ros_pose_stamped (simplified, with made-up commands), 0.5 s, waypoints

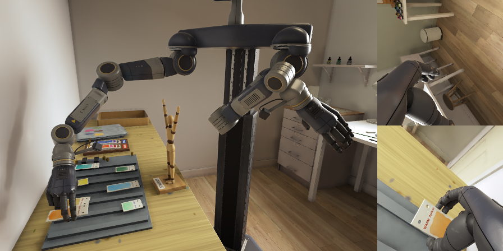R 596 -314 87, 2 2 -100, 68 73 3, 51, tips 15 13 124, 24 80 125, 6 79 125, -10 40 62, -22 39 56. L 200 342 316, -70 29 -65, -58 -76 29, 96, tips 15 12 123, 21 -106 124, 4 -106 125, -13 -107 122, -28 -104 102. Base. Camera 973 272 533, -86 -43 -27, -45 89 1
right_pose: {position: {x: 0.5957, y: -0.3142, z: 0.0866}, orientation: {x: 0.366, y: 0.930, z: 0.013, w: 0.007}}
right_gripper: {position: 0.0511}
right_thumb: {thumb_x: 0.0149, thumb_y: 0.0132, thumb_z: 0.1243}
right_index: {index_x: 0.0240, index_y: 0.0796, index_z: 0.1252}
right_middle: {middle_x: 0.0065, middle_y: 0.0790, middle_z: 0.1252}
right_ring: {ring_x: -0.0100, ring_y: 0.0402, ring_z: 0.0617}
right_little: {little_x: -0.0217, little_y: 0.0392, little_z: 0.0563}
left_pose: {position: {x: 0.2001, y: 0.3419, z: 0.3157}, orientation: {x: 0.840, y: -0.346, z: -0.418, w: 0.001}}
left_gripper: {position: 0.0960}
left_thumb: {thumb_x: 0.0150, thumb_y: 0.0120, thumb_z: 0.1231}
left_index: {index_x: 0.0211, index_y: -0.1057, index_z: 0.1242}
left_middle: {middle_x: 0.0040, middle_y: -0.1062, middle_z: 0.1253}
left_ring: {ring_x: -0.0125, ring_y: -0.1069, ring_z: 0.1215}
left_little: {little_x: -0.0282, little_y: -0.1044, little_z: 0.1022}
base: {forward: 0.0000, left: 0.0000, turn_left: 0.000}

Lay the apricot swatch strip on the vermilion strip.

right_pose: {position: {x: 0.5954, y: -0.3146, z: 0.0866}, orientation: {x: 0.366, y: 0.930, z: 0.013, w: 0.007}}
right_gripper: {position: 0.0362}
right_thumb: {thumb_x: 0.0149, thumb_y: 0.0168, thumb_z: 0.1236}
right_index: {index_x: 0.0239, index_y: 0.0783, index_z: 0.1250}
right_middle: {middle_x: 0.0064, middle_y: 0.0772, middle_z: 0.1248}
right_ring: {ring_x: -0.0100, ring_y: 0.0403, ring_z: 0.0622}
right_little: {little_x: -0.0214, little_y: 0.0392, little_z: 0.0564}
left_pose: {position: {x: 0.1997, y: 0.3413, z: 0.3159}, orientation: {x: 0.840, y: -0.346, z: -0.417, w: 0.001}}
base: {forward: -0.0054, left: -0.0055, turn_left: 0.000}
